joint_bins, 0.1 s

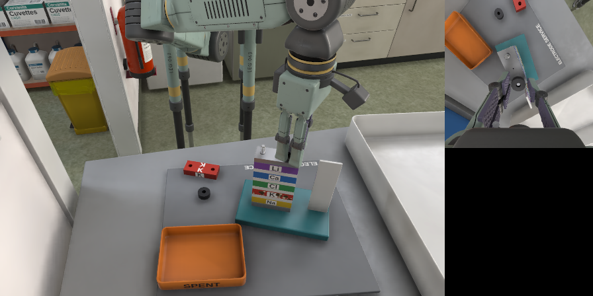R joints 22 120 -83 72 -63 105 0, 749 179 188, 0 0 -100, -82 57 0, 34. Torso joints 587. Base. Camera 1163 66 559, -74 -2 -67, -1 100 -2

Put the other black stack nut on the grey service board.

128 130 125 127 130 127 169 72 128 128 128 128
